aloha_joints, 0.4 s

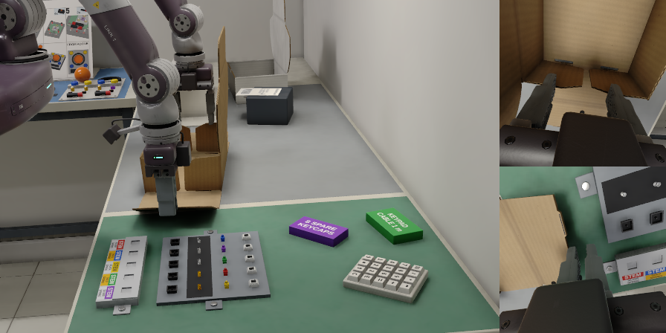R joints 13 27 45 77 -1 30 -12, 452 -280 48, 0 -1 -100, 1 -100 1, 11. L joints -10 25 38 84 0 33 -81, 459 119 88, 1 0 -100, -100 2 -1, 66. Torso joints 709. Base. Camera 644 -1332 513, -4 94 -35, 100 3 -4
[-0.169, 0.435, 0.662, 1.458, -0.004, 0.580, -1.420, 0.70, 0.220, 0.472, 0.792, 1.350, -0.018, 0.522, -0.215, 0.12, 0.709, 0.000, 0.000, 0.000]

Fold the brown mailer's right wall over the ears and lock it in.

[-0.167, 0.451, 0.668, 1.451, 0.004, 0.573, -1.426, 0.70, 0.144, 0.405, 0.777, 1.393, 0.000, 0.570, -0.155, 0.17, 0.708, 0.000, 0.000, 0.000]
